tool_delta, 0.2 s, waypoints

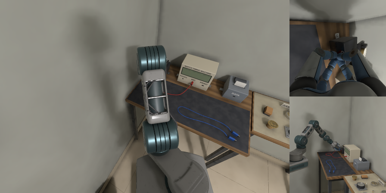R 110 654 752, 33 65 68, 89 -47 1, 3, tips 0 -15 155, 9 0 152, 0 7 152, -15 0 155. Base. Camera 1513, 0 79 61, 100 0 0

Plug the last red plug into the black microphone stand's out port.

R501503499498502501497t500530476i462500463m500464464r545500457 B501500499
